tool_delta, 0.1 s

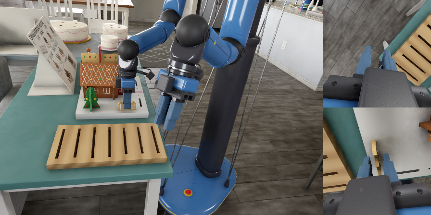R -94 492 857, 0 100 0, -19 0 98, 26. L 39 332 500, -19 94 -28, -63 10 77, 26. Base. Camera 549, 5 50 86, 100 -9 0

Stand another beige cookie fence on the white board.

R500500499 L500500500 B500500500
